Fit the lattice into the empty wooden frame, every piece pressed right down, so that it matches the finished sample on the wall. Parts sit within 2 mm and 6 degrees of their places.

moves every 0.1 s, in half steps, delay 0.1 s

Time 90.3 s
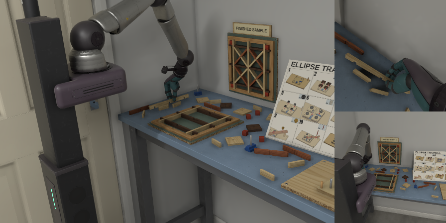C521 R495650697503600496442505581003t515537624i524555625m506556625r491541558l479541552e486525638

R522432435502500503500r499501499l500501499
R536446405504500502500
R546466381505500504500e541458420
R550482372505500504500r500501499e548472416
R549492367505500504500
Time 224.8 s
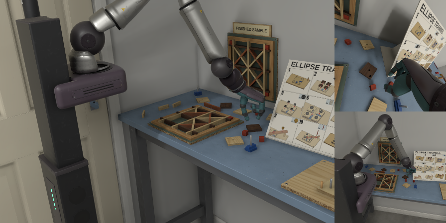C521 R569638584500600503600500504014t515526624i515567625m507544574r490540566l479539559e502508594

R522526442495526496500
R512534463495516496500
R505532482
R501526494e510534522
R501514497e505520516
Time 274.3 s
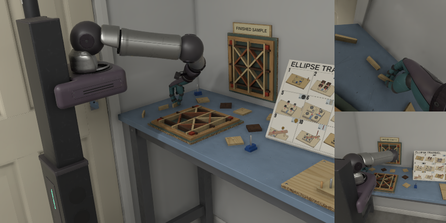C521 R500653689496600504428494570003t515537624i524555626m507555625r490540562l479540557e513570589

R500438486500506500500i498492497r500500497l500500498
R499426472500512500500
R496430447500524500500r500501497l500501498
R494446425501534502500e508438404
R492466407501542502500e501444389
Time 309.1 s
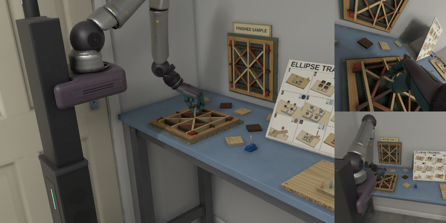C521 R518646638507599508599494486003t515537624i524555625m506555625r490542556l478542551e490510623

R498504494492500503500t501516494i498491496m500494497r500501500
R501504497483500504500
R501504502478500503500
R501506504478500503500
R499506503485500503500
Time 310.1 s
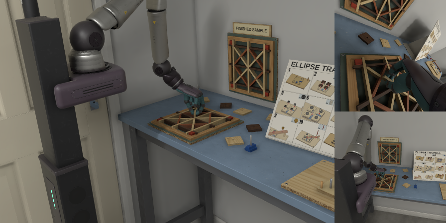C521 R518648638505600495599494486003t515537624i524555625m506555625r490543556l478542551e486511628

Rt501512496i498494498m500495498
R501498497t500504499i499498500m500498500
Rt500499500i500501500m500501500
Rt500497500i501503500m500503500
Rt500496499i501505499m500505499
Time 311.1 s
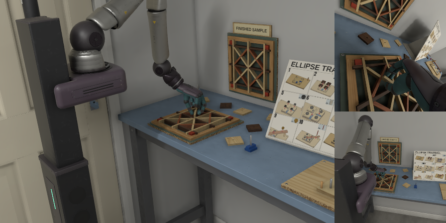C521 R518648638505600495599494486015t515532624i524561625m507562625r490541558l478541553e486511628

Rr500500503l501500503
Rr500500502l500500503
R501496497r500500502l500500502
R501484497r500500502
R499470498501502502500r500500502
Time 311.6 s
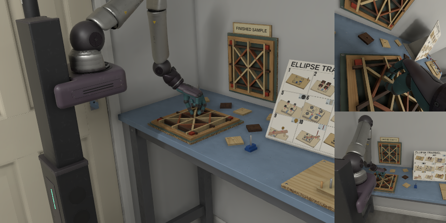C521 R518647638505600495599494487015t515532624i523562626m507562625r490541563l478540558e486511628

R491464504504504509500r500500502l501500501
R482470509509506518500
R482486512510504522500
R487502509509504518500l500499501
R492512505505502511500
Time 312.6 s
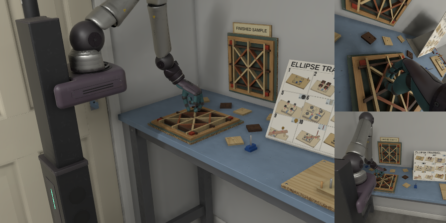C521 R515645641493600501598507483014t515532624i523559625m507562625r490541565l478539560e486505624

R496524498i501504501
R496524498
Ri501504501
Ri501505502
Ri501506502m500501501
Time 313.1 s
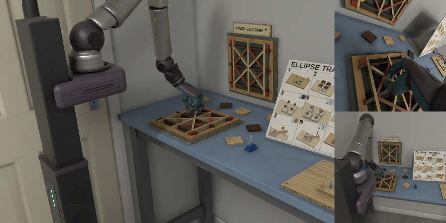C521 R515648641494600501598506483013t515532624i523559624m507561624r490541565l478539560e487508625

Ri501507502
Ri501508502m500502501
Ri501509502
R495504496m500502502
R495486496i502509503m500502502
R486464493i502509503
R468440485500504500500
R439432476502508499500t500493500i499505499m500507499
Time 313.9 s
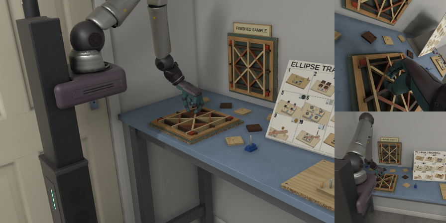C521 R514645640493600501598507483019t515532624i525568627m506563626r490541565l478539560e486506624

R406438466501512497500i499502498
R383452460501516497500i499501498m500505499
R370462459498518497500
R364466468498522497500i500499500
R363464485497524495500
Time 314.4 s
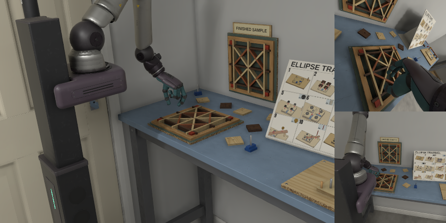C521 R493633634495600502596505473030t515525624i524570625m506569625r490541565l478539560e476495623

R375462510498526494500
R399462535497528495500
R425466549498526497500
R448472551498522497500
R463480541499516498500
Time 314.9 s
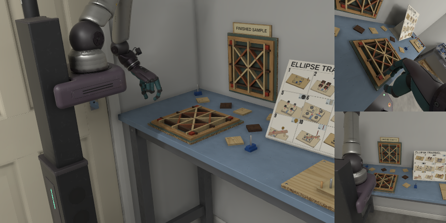C521 R472626639500600501590501456029t515525624i524569625m506569625r490541565l478539560e464491629

R477486530
R486492519500506500500
hold
hold
R499498498
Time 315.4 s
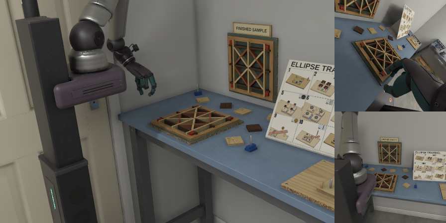C521 R468624644501600500587499450029t515525624i524569625m506569625r490541565l478539560e462491630

hold
hold
hold
hold
hold
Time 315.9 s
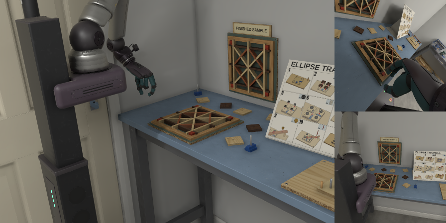C521 R467624644501600500587500450029t515525624i524569625m506569625r490541565l478539560e462491630

hold
hold
hold
hold
hold
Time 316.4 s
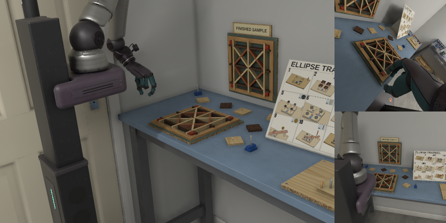C521 R468624644501600500587500450029t515525624i524569625m506569625r490541565l478539560e462491630

done
